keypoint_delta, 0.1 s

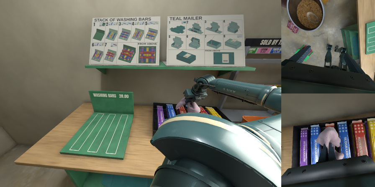R 319 330 547, -1 86 51, 100 1 1, 4. L -454 146 -53, 0 100 0, 57 0 82, 110. Base. Head -55 26. Camera 507, 0 44 90, 100 0 0

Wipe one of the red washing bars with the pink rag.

R553504509515500500506500497 L500500500
